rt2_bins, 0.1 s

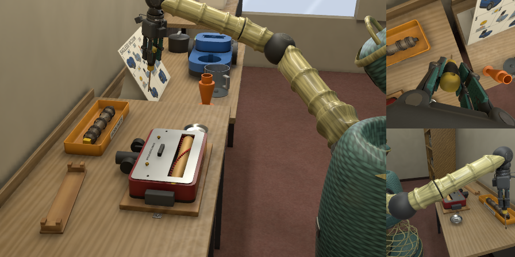R 776 -694 178, 13 -14 -98, -64 -77 2, 31. Camera 432 1051 744, 9 -89 -44, -99 -11 2

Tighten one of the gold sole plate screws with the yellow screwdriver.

0 126 136 143 125 133 162 206
